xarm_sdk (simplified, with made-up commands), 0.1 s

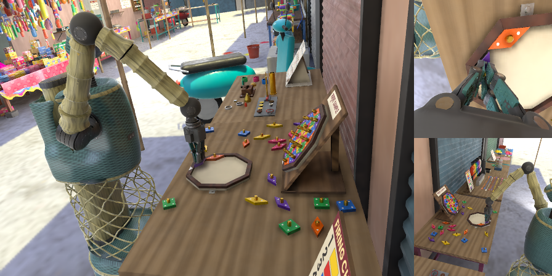R 628 -114 56, -1 0 -100, 97 -25 -1, 6. Base. Camera 1219 -1226 707, -40 82 -41, 92 37 -15
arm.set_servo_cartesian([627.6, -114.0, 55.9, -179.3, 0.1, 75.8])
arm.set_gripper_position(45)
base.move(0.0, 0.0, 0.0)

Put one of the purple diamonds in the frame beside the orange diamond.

arm.set_servo_cartesian([627.0, -113.6, 50.7, -179.3, 0.1, 75.8])
arm.set_gripper_position(0)
